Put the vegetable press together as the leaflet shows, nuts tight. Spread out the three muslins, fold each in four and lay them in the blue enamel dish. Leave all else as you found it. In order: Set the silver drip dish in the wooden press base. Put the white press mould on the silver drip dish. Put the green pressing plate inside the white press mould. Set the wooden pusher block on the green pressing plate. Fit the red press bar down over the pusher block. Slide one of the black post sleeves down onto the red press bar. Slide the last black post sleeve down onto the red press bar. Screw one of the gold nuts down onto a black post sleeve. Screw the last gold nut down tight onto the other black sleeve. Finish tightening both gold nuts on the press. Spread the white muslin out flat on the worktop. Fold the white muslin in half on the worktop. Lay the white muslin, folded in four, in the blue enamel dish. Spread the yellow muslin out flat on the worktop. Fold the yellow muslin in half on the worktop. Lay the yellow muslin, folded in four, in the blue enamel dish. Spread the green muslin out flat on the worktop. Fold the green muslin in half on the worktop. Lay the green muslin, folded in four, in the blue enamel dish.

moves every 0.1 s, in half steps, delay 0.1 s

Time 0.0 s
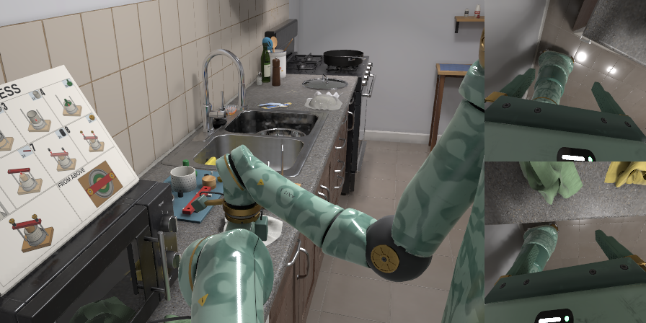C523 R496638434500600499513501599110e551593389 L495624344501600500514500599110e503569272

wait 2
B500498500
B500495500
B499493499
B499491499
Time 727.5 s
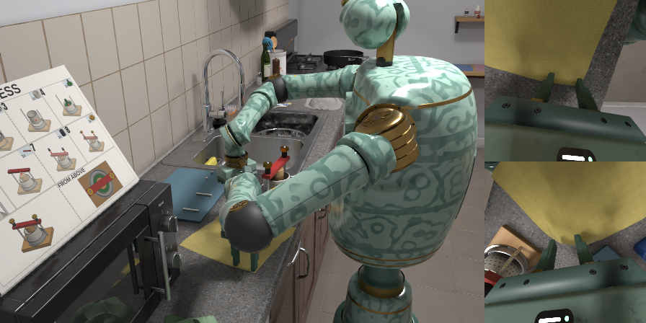C523 R490666559501600500420501440036e525594621 L496681502500600500587500451042e500608432

R489502515500488500500
hold
hold
hold
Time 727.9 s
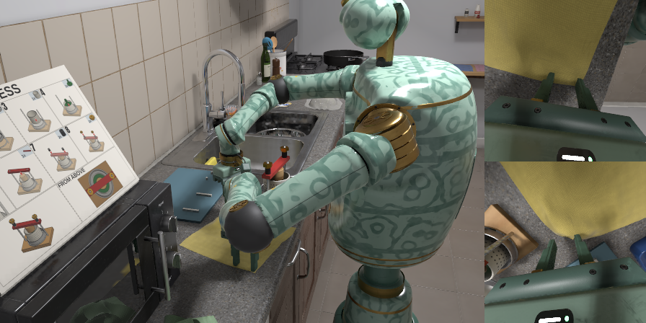C523 R487666563500600501427501432036e527595623 L496681502500600500587500451042e500608432

hold
R497504503500502500495
R494510508500502500482
R491516513500504500500
R489522515501504502491
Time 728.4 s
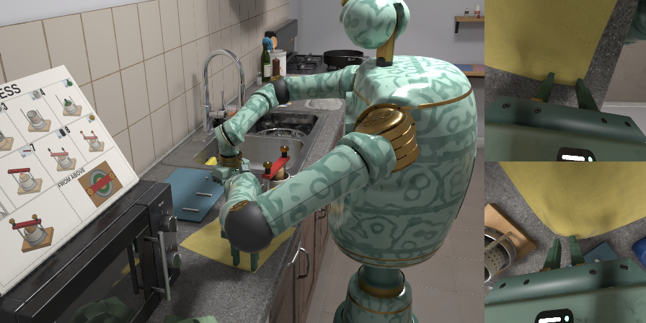C523 R487668564500600500426501433018e527596623 L496681502500600500587500451042e500608432

R493528514501504502500
R496530509498504501500
R499532502
R500532500500502500500
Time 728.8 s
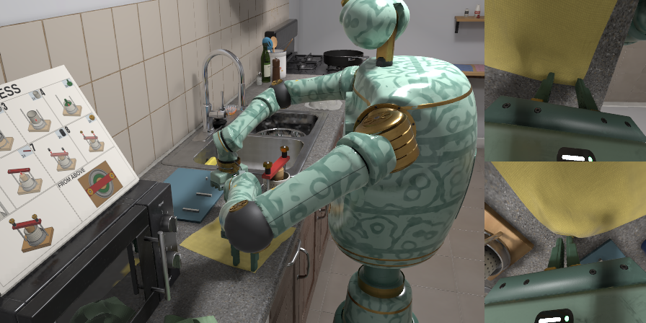C523 R485675567500600500424500435007e528600623 L496681502500600500587500451042e500608432

R500526500
R500518500
hold
R502502499
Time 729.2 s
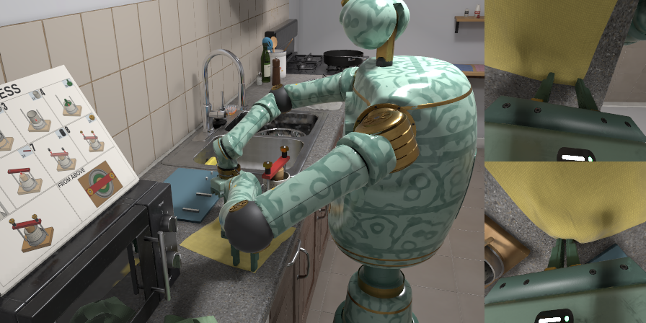C523 R485679567500600500423500436007e528603622 L496681502500600500587500451042e500608432

R502500499500500500497
hold
R500498500500500500508
hold
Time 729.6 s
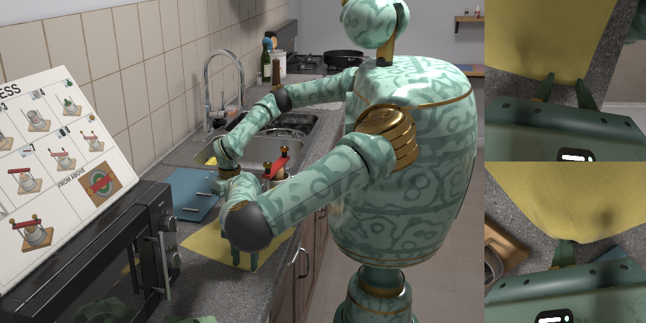C523 R485679567500600500423500436000e528603622 L496681502500600500587500451042e500608432

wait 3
R500502500
hold
R502502499
R502502499
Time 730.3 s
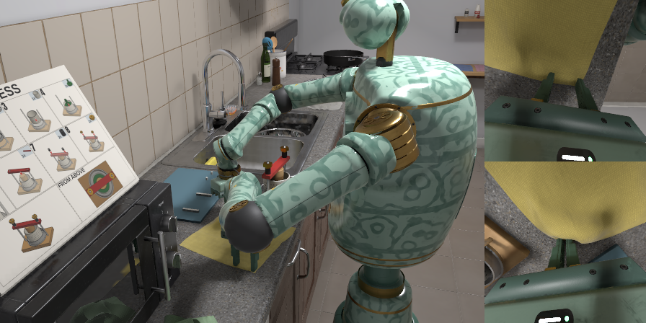C523 R485679567500600500423500436006e528603622 L496681502500600500587500451042e500608432

hold
R500502500
R500502500
R499502498
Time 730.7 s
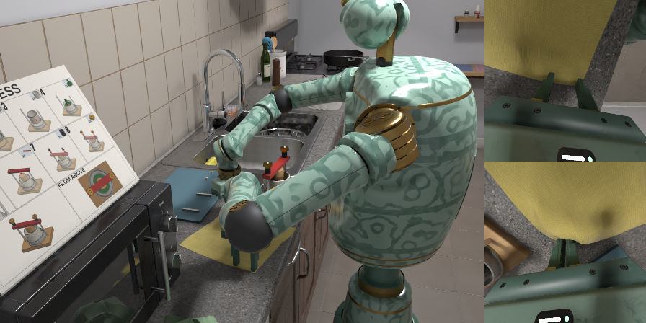C523 R485680567500600500423500436006e528603622 L496681502500600500587500451042e500608432

R499502498
hold
hold
hold
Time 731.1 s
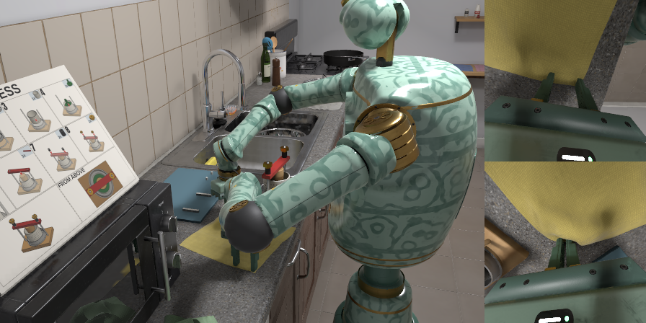C523 R485680567500600500423500436006e528604622 L496681502500600500587500451042e500608432

R501500504500502500500
R500500508500508500500
R501502510500512500500
R499502513500514500500
R499504513500514500500
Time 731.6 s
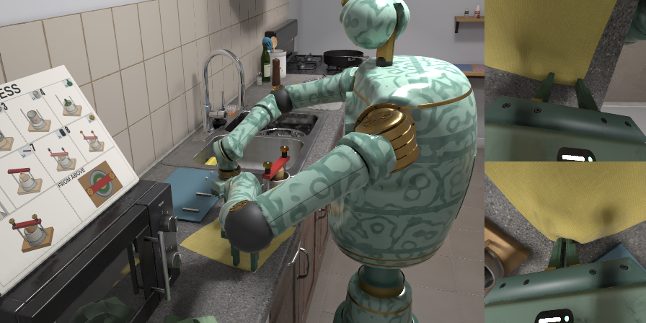C523 R485680568500600500420500440006e529604622 L496681502500600500587500451042e500608432

R499504513500516500500
R501502512502514499500
R502502514502514499500
R504502514500514500500
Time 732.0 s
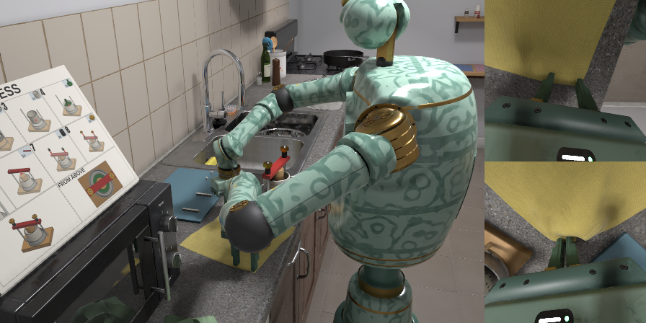C523 R485680571500600500414500449006e530603624 L496681502500600500587500451042e500608432

R504502514500514500500
R503502512502514499500
R504502509502514499500
R504502509500514500500
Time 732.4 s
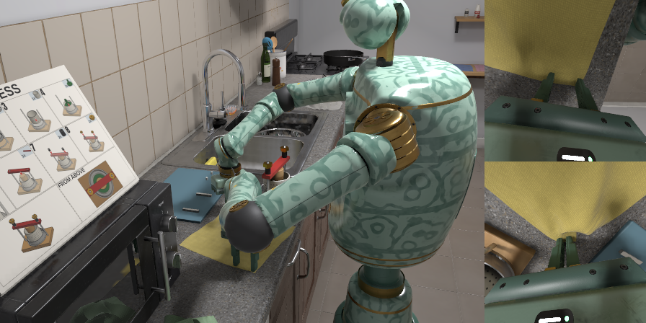C523 R485680573500600500409500458006e531603626 L496681502500600500587500451042e500608432

R505502511500514500500
R507502511500514500500
R507502511500514500500
R506502509500512500500
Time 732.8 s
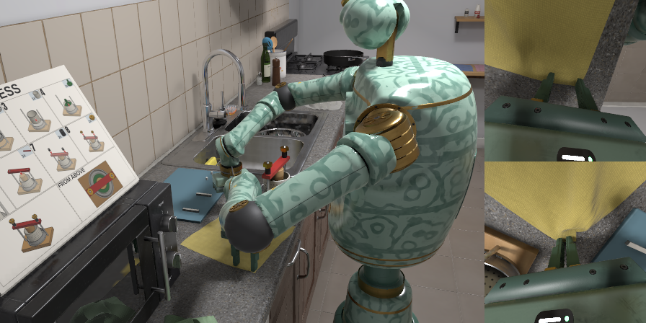C523 R486680575499600500405499467006e532602627 L496681502500600500587500451042e500608432

hold
hold
hold
hold
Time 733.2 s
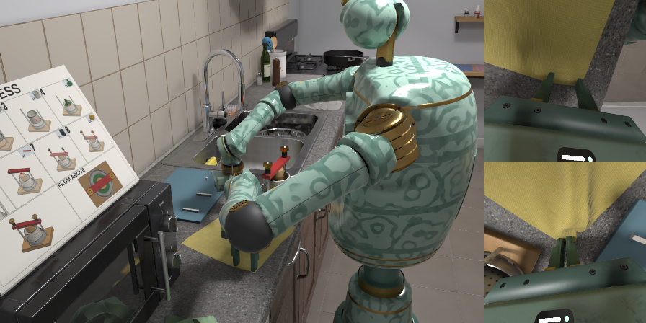C523 R487680576499600500404499472006e533602628 L496681502500600500587500451042e500608432

hold
hold
R498488499501498498504 L502486501500496500500
R495472497501492498512 L505468503500490500500
R489460490502484499500 L508458508501482502500
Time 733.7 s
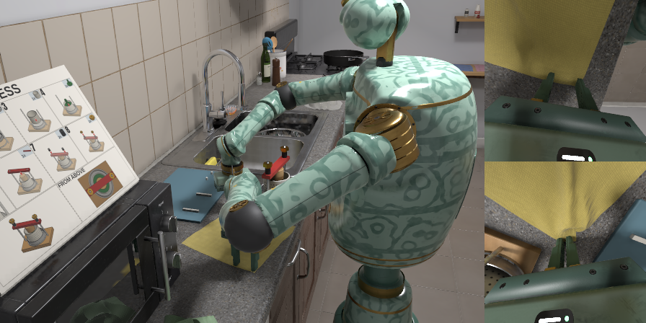C523 R487680576500600500404500472006e533602628 L496680502500600500587500452042e500608432

R484458486500476500519 L513462511501474502500
R480464480500470500500 L516470514500468500500
R475472476500466500508 L517480516499464498500
R472480472500466500500 L517488516500464500500
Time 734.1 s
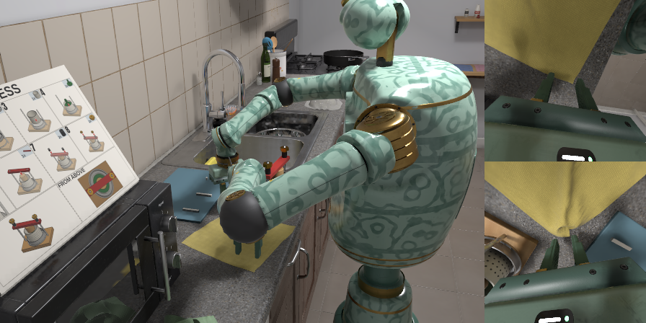C523 R483671573500600501411500454033e529598625 L499672504500600500596500471042e497603434

R471486466500468500505 L519490516500466500500
R472494466500468500500 L519490516500466500500
R473502461500468500504 L519492518500466500500
R472512458500466500500 L520494520500466500500
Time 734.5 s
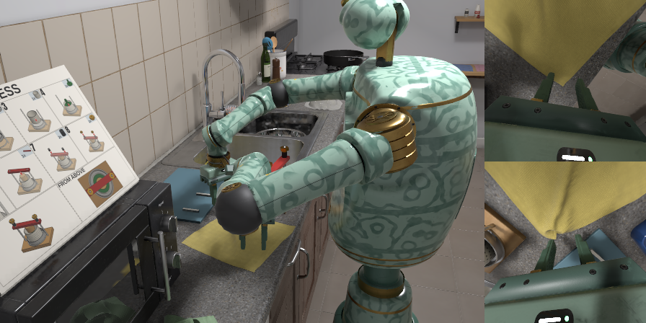C523 R476669566501600501425501434042e524598617 L503669508500600500600500497042e495601438

R472520458501468502500 L520496520502466499503
R478520462499474502500 L517498518502466499500
R484516469499482502500 L517498518500464500500
R492510484501490502500 L517500518500464500500
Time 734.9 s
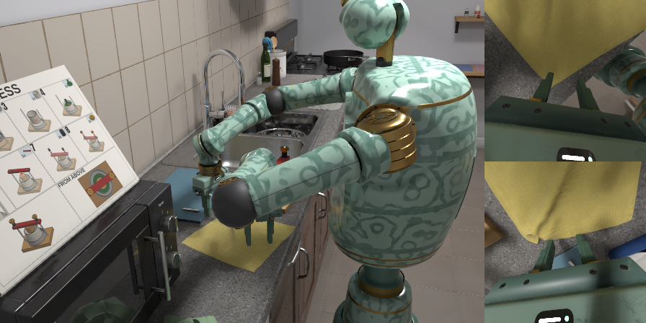C523 R471672557500600500441501419042e521602607 L507669512500600500597500522045e493601443

R499502496500496500503 L518502520502466499500
L518502520502466499500
L515502519500466500500
L515506519500466500500
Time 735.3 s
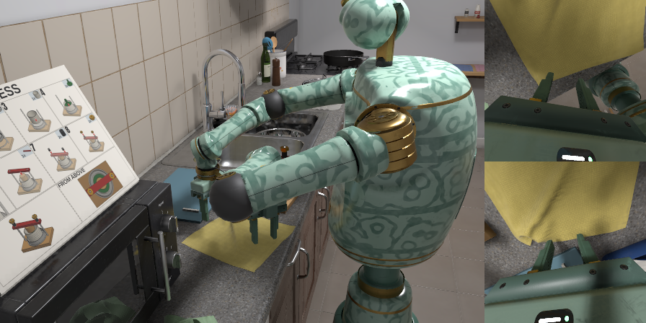C523 R470673556500600501444501417045e521603607 L510669516500600500590500544045e492601447

R500500500 L515508519500466500500
L516508521502464499500
L516508521502466499500
L516510521502466499500
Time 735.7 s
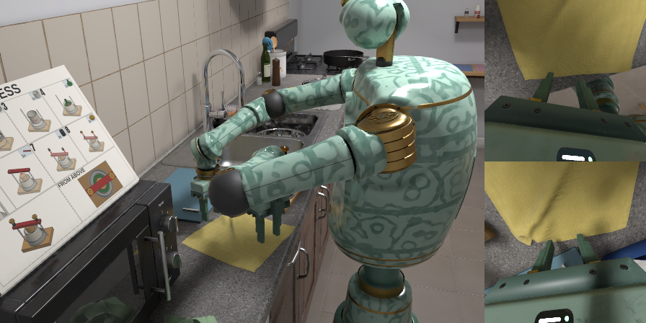C523 R470673556500600501444501417045e521603606 L513671520500600500573500568045e492601454

L515512519500466500500
L512512515500472500500
L509508512500480500500e503514512
Le503510503
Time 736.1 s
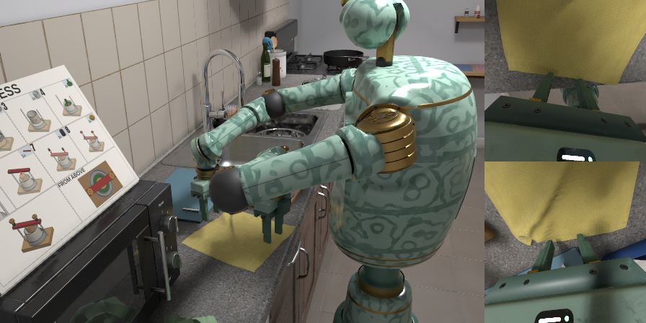C523 R470673556500600501444501417045e521603606 L516673524500600500557500582045e492603458

L501500502
L500500500
hold
L502500499
R502504501 L502506499500498500500
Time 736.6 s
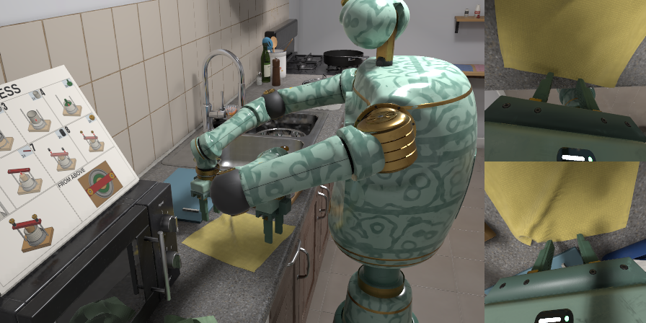C523 R470673556500600501443501417045e521603606 L516674525500600500554500584045e492604458

R502512501500502500500 L501512498
R503520503 L499518498502498499500
R503524503499504502500 L499522498
R503520503 L499520498
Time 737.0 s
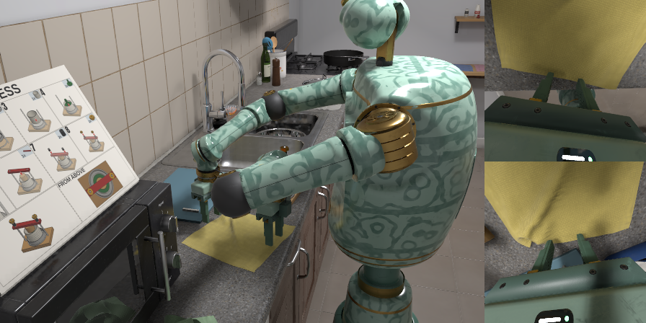C523 R471676557500600500443500418045e521605607 L516677524500600501553499585045e493607457

R503514503 L502514499500498500500
L500506500
hold
hold
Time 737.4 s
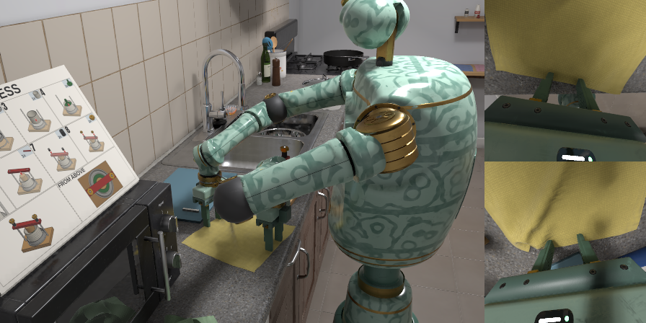C523 R471679557499600500442499419045e522606607 L516680524501600501552499585045e493608457

hold
R502502499 L502500499
R500504500 L502504499
R500508500 L502506499
R500508500 L500506500
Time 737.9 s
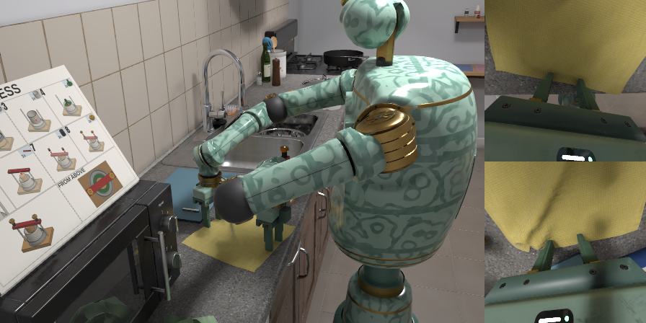C523 R471680557499600500442499419045e522607607 L516680524501600501552499585045e494609457

R502508499 L500506500
R502508499500500500497 L500506500500500500497
R502508499500500500496 L500508500
hold
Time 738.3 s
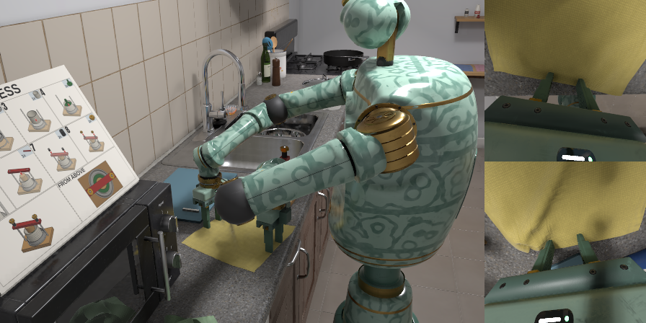C523 R471680557499600500442500419043e522607606 L516681524500600501552499585043e494609457

R500508500500500500503 L500506500
hold
hold
L500506500500500500503
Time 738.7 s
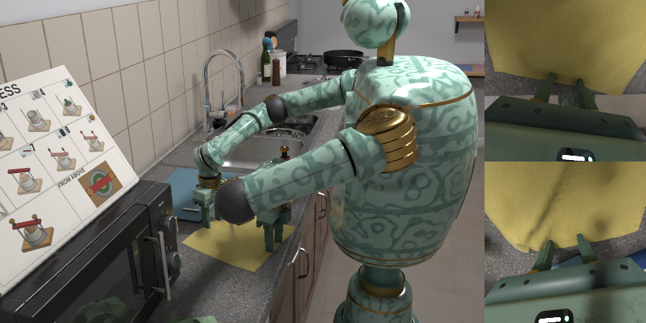C523 R471680557499600500442500419044e522607606 L516681524500600500552499585042e494609457

hold
hold
L500506500500500500497
hold
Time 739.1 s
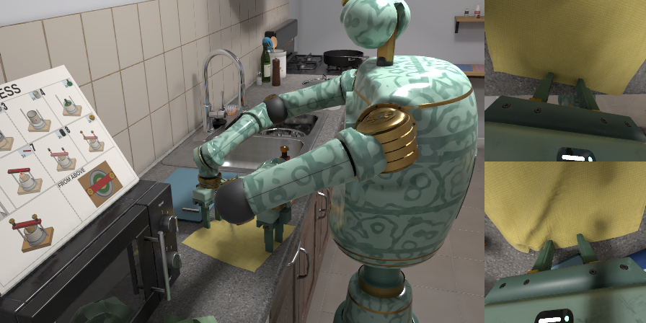C523 R471680557499600500442500419044e522607606 L516681524500600500552499585045e494609458

hold
hold
R502506501499500498493 L499506498500500500496
hold
